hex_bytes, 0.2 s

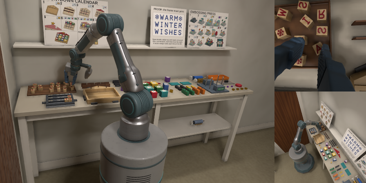R -407 544 1381, -24 91 33, 97 22 9, 29. Base. Camera 609, 3 38 92, 100 -9 0

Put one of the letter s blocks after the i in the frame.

9698078B97478E25A2AF0800800800
